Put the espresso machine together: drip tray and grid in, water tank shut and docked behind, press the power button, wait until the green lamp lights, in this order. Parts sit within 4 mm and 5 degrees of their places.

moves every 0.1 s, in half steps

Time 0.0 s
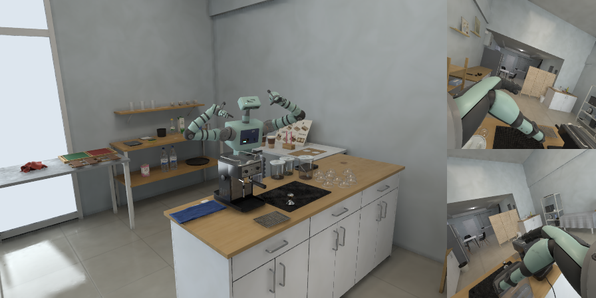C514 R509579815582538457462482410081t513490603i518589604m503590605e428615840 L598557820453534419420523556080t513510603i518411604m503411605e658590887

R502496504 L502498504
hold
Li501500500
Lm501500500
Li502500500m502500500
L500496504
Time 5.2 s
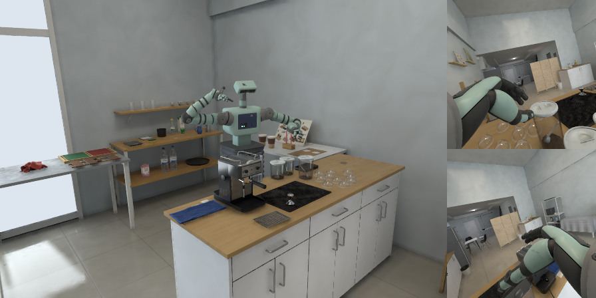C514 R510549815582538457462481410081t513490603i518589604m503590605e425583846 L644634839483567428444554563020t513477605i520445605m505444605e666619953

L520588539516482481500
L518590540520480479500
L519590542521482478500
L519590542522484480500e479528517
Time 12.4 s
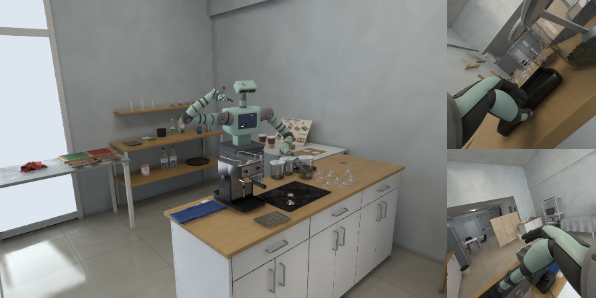C514 R510549815582538457462481410081t513490603i518589604m503590605e425583846 L648691847530588464444547569015t513475604i520447605m506447605e647648948

hold
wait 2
Lt500495500i500505500m500505500
hold
Lm500505500
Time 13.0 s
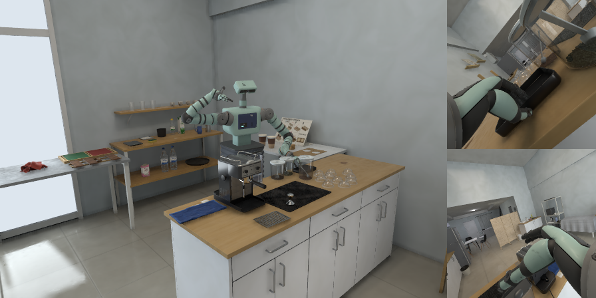C514 R510549815582538457462481410081t513490603i518589604m503590605e425583846 L648692847529588463444547568009t513472604i520450605m506450605e647648948

Lt500496500i500505500m500505500
Lt500496500i500505500m500505500
Lt500496500i500505500m500505500
Lt500499500i500502500m500501500
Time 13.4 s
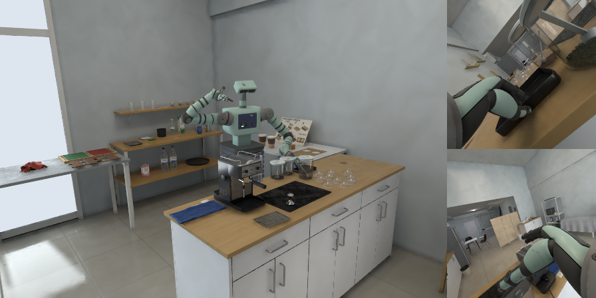C514 R510549815582538457462481410081t513490603i518589604m503590605e425583846 L648691847529588463444547568002t513469605i521454606m506455606e647648948

Lt501493497i499503498m499503498
Lt501487495i498506497m499505496
Lt502484493i498507496m499507495
Li498507497m499507496
hold
Lt501487495
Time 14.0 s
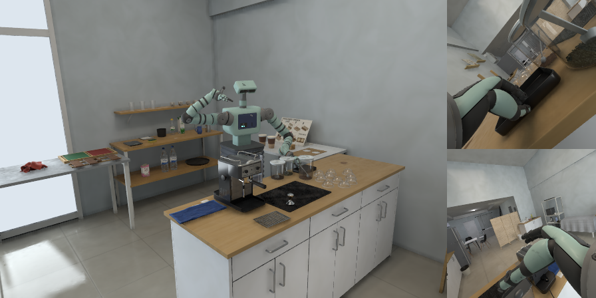C514 R510549815582538457462481410081t513490603i518589604m503590605e425583846 L648692847529588463444547568000t513466603i520455605m505455605e647648948

Li498508497
hold
L501488502e507494497
L501472502e513490499
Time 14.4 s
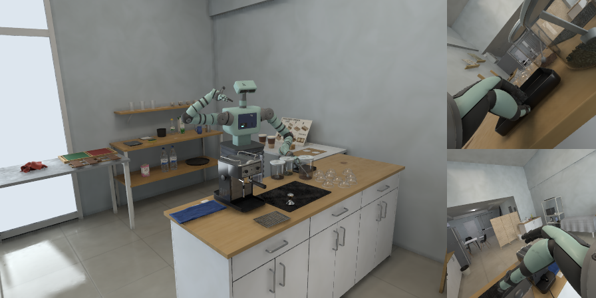C514 R510549815582538457462481410081t513490603i518589604m503590605e425583846 L648691847529588463444547568000t512467604i520455605m505455605e648648948

L500458504e510488504
L495446509e510488509
L495432515501500497500e513482512
L501416523505502496500e522474517
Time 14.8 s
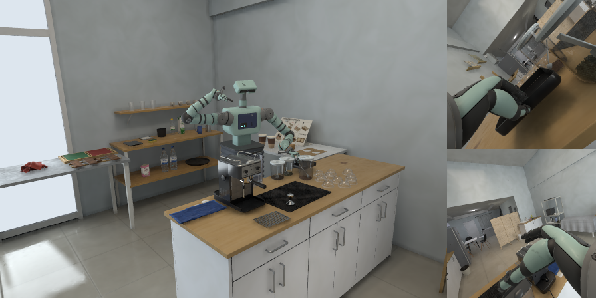C514 R510549815582538457462481410081t513490603i518589604m503590605e425583846 L647680849530588464444547569000t512467604i520455605m505455605e650644950

L513408527506502493500e528464517
L531408522507500491500e532460511
L545410516507496491500e531458502
L552412511506490493500e529460497
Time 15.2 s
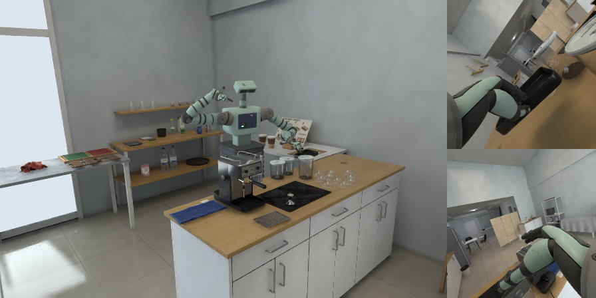C514 R510549815582538457462481410081t513490603i518589604m503590605e425583846 L654660854535588469447546571000t512467604i520455605m505455605e657636952

L554414510506488493500e527462491
L555414508503486492500e524464490
L555414508502484495500e523466486
L555412508500484496500e520466485
